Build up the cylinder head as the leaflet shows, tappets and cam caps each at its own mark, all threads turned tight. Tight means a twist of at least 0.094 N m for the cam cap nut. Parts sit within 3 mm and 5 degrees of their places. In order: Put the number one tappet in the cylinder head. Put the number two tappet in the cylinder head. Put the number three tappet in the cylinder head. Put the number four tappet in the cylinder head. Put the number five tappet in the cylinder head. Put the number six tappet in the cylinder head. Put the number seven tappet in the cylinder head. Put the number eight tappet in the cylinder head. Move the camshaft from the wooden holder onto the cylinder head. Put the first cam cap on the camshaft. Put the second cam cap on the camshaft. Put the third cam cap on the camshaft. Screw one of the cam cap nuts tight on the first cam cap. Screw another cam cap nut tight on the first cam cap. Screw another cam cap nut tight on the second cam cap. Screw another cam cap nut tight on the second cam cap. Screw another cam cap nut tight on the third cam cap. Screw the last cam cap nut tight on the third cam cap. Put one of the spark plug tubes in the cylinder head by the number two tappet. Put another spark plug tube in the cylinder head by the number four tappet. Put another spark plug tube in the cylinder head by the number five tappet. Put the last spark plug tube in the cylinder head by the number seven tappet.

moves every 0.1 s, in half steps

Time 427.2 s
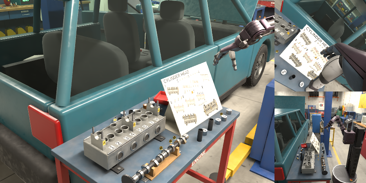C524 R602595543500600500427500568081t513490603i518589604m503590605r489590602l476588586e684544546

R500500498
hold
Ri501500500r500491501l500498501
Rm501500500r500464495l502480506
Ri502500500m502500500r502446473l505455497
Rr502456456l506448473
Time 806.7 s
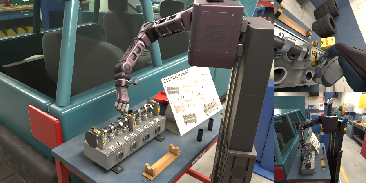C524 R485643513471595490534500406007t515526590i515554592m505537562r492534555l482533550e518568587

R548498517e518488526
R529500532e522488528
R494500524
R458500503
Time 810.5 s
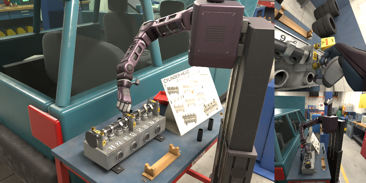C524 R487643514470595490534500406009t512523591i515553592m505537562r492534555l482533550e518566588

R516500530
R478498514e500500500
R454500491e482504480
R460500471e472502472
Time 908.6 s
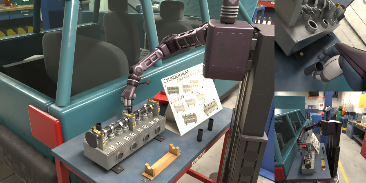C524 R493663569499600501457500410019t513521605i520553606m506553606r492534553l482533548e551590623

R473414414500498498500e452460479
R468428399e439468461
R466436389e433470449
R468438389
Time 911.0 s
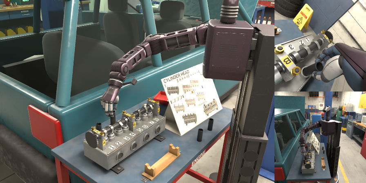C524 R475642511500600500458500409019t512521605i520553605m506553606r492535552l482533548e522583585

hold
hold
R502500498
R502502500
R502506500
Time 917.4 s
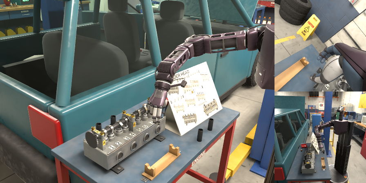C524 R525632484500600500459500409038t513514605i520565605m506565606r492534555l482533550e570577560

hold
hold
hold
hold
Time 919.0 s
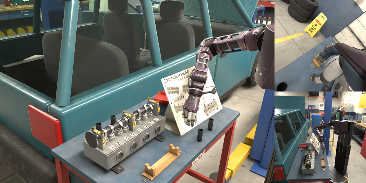C524 R568654517499600500458500409038t513514605i520565605m506565606r492534555l482533550e600588597

R577550553
R553548539
R528534518
R510514506
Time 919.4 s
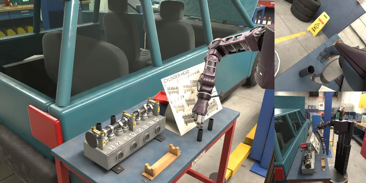C524 R580663526500600500458500409038t513514605i520565605m506565606r492534555l482533550e611591603

hold
hold
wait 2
R498500498
hold
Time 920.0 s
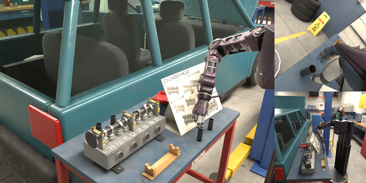C524 R580663526500600500458500409038t513514605i520565605m506565606r492534555l482533550e611591603

R498502496
hold
R500500498
hold
R500502498
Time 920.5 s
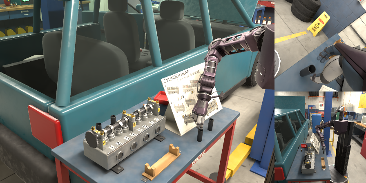C524 R579663526500600500458500409038t513514605i520565605m506565606r492534555l482533550e611591603

R500518498
R500534498
R500544498498500500500
R502542498
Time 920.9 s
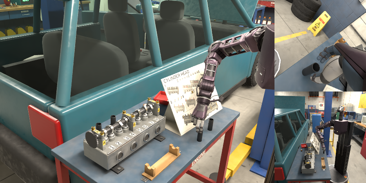C524 R579670526500600500458500409038t513514605i520565605m506565606r492534555l482533550e611594602

R502528498
R502512498
hold
hold
Rt499505500i500496500m500494500
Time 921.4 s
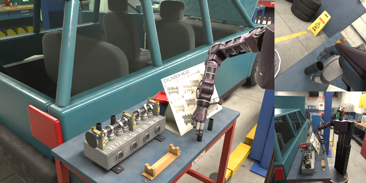C524 R579672526500600499458499409038t513514605i520565605m506565606r492534555l482533550e611596601

hold
Rt500505500i500495500m500494500
Rt500505500i500496500m500494500
Rt500505500i500496500m500494500
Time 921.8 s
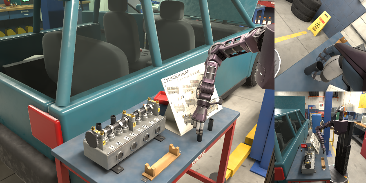C524 R579672526500600499458499409025t513520605i520559605m506557606r492534555l482533550e611596601

Rt500505499i500496500m500494499
Rt500505499i500496500m500494499
Rt500500499i500496500m500499500
Rt500499500i500496500
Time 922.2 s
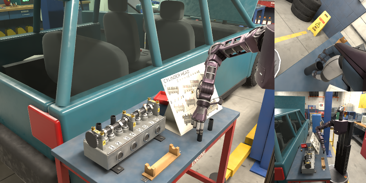C524 R579672526500600499458499409020t513522604i520555605m506554606r492534555l482533550e611596601

Ri500499500m499498499
Rt500505500m499497499l500500499
Rr500500498l500500498
R498496498t501505499
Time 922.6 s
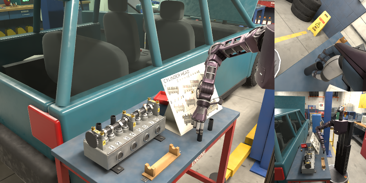C524 R579672526500600499458499409019t513522605i520555605m505553605r492534554l482533549e611596601

R492472498i500499499m500497499l500500498
R482446498500502498500r499500499
R454428499500512500500t500504499
R428426501502520500500
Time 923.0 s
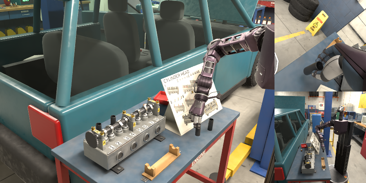C524 R574662526500600499454499411019t513522604i520555605m505552605r491534553l482533547e609591602

R406428500502526500500
R398432500500526500500
R396434500500526500500e452462485
R398436502500526500500
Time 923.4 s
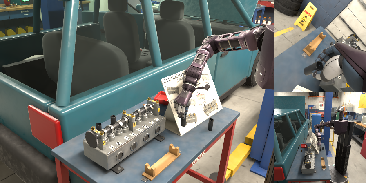C524 R555650526500600500440500420019t513522604i520555605m505552605r491534553l482533547e602585600

R398436500500526500500
R398436500500526500500
R398434500500526500500
R398434502500526500500
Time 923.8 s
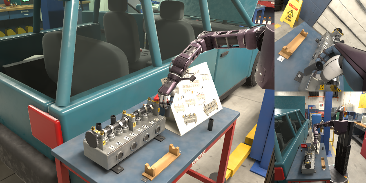C524 R535638527501600499427500432019t513522604i520555605m505552605r491534553l482533547e593579595

R400436502500526502500
R398436500502526502500t499504499r500500499
R398436500502526502500e451466453
R400436500502526500500e453466449
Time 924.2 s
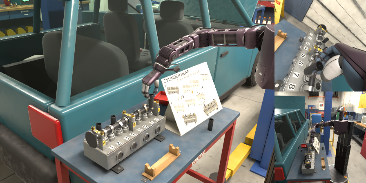C524 R515626527501600500416501445019t513522604i520555605m505552605r491534552l482533547e584574587

R396440502500528502500e451466441
R396452500500530502500
R400486500502528502500
R414528501502524500500
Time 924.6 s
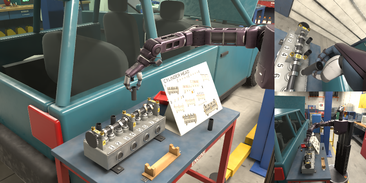C524 R496619528501600500408501461019t512522604i520555605m505552605r491534552l482533547e574569575

R440574499
R468600499500506502500
R490598500
R500580500
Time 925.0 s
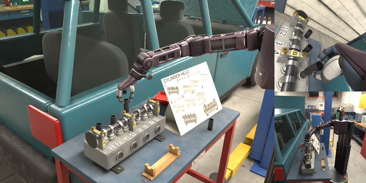C524 R489636528501600499406501465019t512522604i520555605m505552605r491534552l482533547e571578563

R502544498502500502500
hold
R502502498
hold
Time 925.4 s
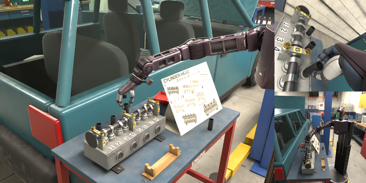C524 R490640528501600500406501465019t512522604i520555605m505552605r491534552l482533547e571582561

hold
hold
hold
R504498498
hold
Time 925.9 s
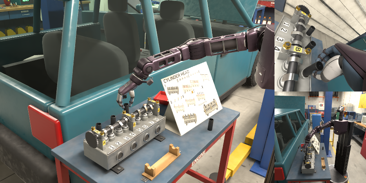C524 R490640528501600500406501465019t512522604i520555605m505552605r491534552l482533547e571582561

hold
hold
R500500498
R500502498
R500506498
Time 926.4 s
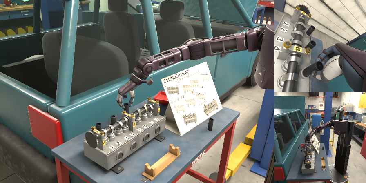C524 R490641528501600500406501466019t512522604i520555605m505552605r491534552l482533547e571582561

R502508498
R502506498
hold
hold
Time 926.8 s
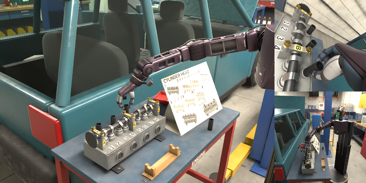C524 R490642528501600500406501465019t512522604i520555605m505552605r491534552l482533547e572582561

hold
R502500500
hold
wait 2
R502500498
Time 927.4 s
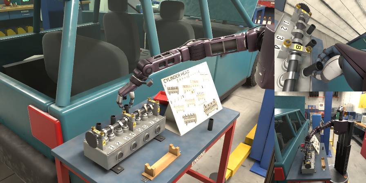C524 R490642528501600500406501465019t512522604i520555605m505552605r491534552l482533547e572583561

R502502498
R502504498
R500506498
R500508498
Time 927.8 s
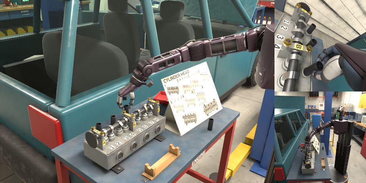C524 R490643529501600500406501466019t512522604i520555605m505552605r491534552l482533547e572583560

R502508496
hold
hold
hold
R502502498
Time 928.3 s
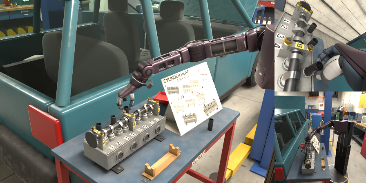C524 R490644528501600500406501465019t512522604i520555605m505552605r491534552l482533547e572584560

R502508498
R502510498
R504510498
R504508498
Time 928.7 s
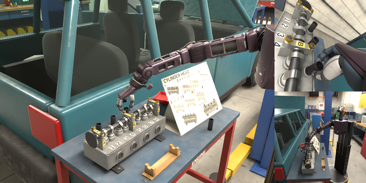C524 R490646529501600500406501466019t512522604i520555605m505552605r491534552l482533547e572585559

R504508498
R502504498
hold
hold
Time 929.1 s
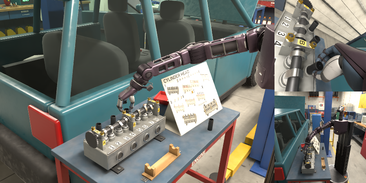C524 R490647529501600500406501465019t512522604i520555605m505552605r491534552l482533547e572586559

Rt500503499i500499500m500498499
Rt500501500m500499500
Rt500499500i500501500m500501500
Rt500497500i500504500m500503500
Rt500495500i500506500m500506500
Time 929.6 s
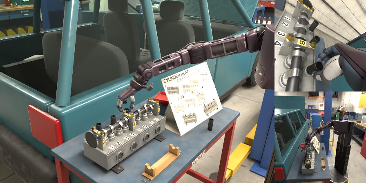C524 R490647529501600500406501465022t512521604i520556605m505554605r491534552l482533547e572586559

Rt500492500i500508500m500512500r500500502l500500501
Rt500494500m500510500
Rt500497500m500506500
Rr500500502l501500501
Ri500501501l501500501
Rl500500501
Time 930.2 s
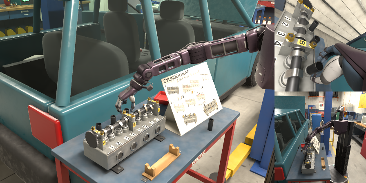C524 R490647529501600500406501465038t512514604i520564605m505565606r491534555l482533549e572586559

Rl500500501
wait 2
R502494498
R502470498
R506442498e497462532
R518412500
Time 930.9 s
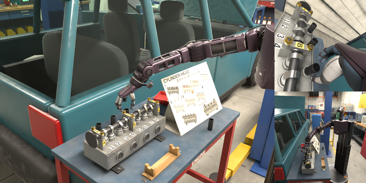C524 R490643528500600500406500465038t512514604i520564606m505565606r491534555l482533550e572583561

R534404507500498500500
R554420509500488500500
R572448511500476500500
R588482513500464498500
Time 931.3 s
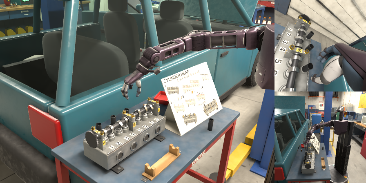C524 R498628530500600500409500459038t512514604i520564606m505565606r491534555l482533550e576574576

R598506518500460498500e555500581
R606526520500460498500e561508577
R612536520498460498500e563512571
R614540518498460498500
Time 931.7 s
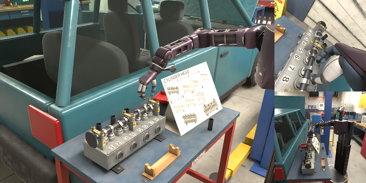C524 R517631535500600500422500438038t512514604i520564606m505565606r491534555l482533550e586575590

R616542520500460500500
R614542520500462500500
R614542520500462500500
R614542520500460498500
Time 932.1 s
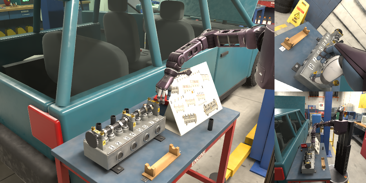C524 R539639539499600500440500420038t512514604i520564606m505565606r491534555l482533550e599578601

R612542520500460498500
R612542520500460498500
R610540520500462500500e562500529
R612540520500462500500
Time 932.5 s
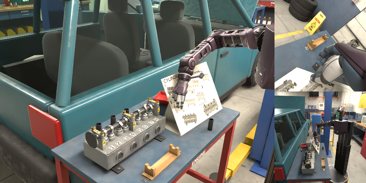C524 R560646544500600500462500407038t512514604i520564606m505565606r491534555l482533550e612580608

R612540520500462498500
R614540520500462498500
R612538520500462498500
R610540520500462500500
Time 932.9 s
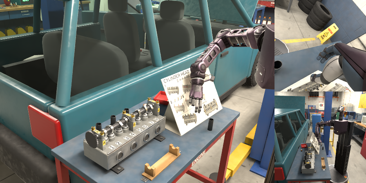C524 R581654548500600500486500401038t512514604i520564606m505565606r491534555l482533550e624580612

R606540518500462500500
R584542515500470500500
R558540509500480498500
R528528504500490498500
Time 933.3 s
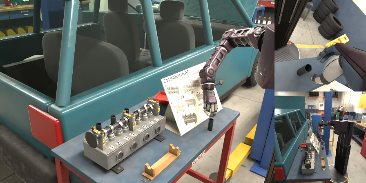C524 R597662551500600500506500400038t512514604i520564606m505565606r491534555l482533550e631580613

R510514500
hold
R500500498502500500500
hold
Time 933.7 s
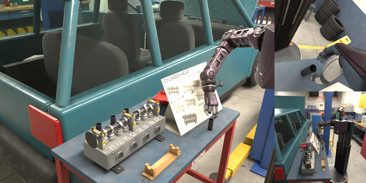C524 R599664552500600500508500400038t512514604i520564606m505565606r491534555l482533550e631581613

hold
R500500498500500500500
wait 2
R498518494
R496536492
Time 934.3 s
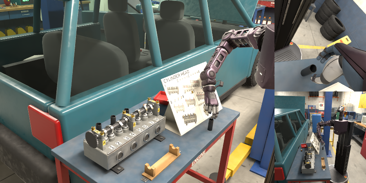C524 R599664552500600500508500400038t512514604i520564606m505565606r491534555l482533550e631582613

R498546492e476522490
R498542496
R500528498
hold
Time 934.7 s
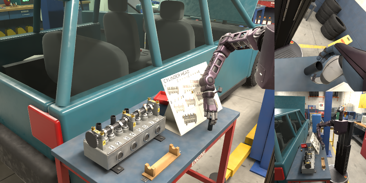C524 R598672551500600500508500400038t512514604i520564606m505565606r491534555l482533550e627585611

hold
hold
Rt500505500i500493500m500495500
hold
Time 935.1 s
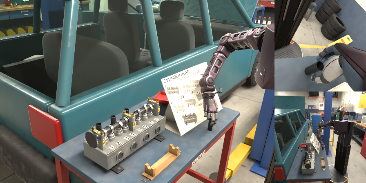C524 R599673551500600500508500400033t512516604i520561606m505562606r491534555l482533550e627586611

Rt500505500i500493500m500494500
Rt500504500i500493500m500494500
Rt500504500i500493500m500494500
Rt500504500i500493500m500494500
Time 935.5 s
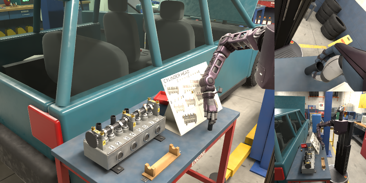C524 R599673551500600500508500400022t512520605i520554606m505556606r491534555l482533550e627586611

Rt500505500i500496499m500494499
Rt500499500i499498499m500494500
Rt501502500i499496499m500499500
Rt501506499i499495499m500499499r500500499l500500499
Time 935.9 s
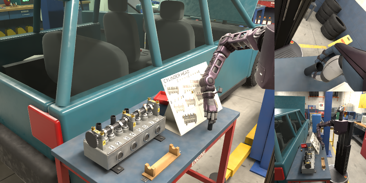C524 R599672551500600500508500400020t512519605i520552606m505551606r491534555l482533550e627586611

R496486496r500500498
R488458494t500506499l501500498
R466436487500506500500r500500498
R436430479500514500500
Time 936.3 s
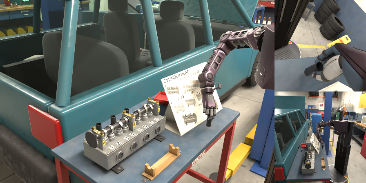C524 R596666550500600500507500400019t512520605i520551606m505552605r491534553l482533548e627583612

R410436471500522500500
R395442466500524500500
R393446466500524500500
R393446464500524500500
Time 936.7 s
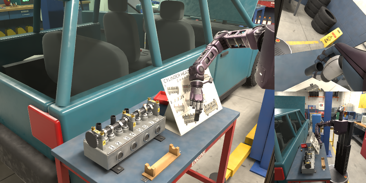C524 R578655544500600500493500400019t511520605i520551606m505552605r491534553l482533548e618582610

R395446464500526500500e434488477
R397446464500524500500e434484475
R397446466500524502500e434482471
R397446466500524502500
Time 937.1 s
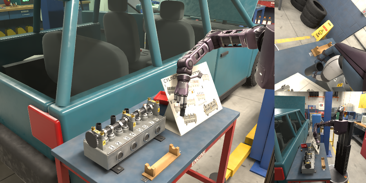C524 R556644537500600500475500403019t511520605i520551606m505552605r491534553l482533548e606579605

R395446466500526502500
R395444466500526500500t502505499
R394446474500526502500
R394446488500526502500
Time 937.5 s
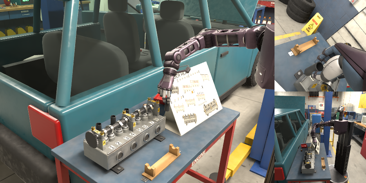C524 R535634532500600500459500409019t512520605i520551606m505552605r491534553l482533548e593577597

R394446506500526502500e451474461
R398448526500526500500
R399456540500526502500
R403470552502530502500
